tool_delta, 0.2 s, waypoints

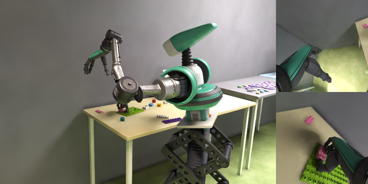R -108 672 2003, -2 100 2, -69 -2 72, 27, tips 15 18 107, 16 76 107, 6 45 63, -10 43 56, -22 42 51. L -211 264 1448, 0 100 0, 91 0 -40, 96, tips 15 12 123, 21 -106 124, 4 -106 125, -13 -107 122, -28 -104 102. Base. Camera 1428, 0 25 97, 100 -2 0

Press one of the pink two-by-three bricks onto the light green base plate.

R499500505500500500485t501504500i500495500m500500500r500499500l500500500 L501499500 B500500500
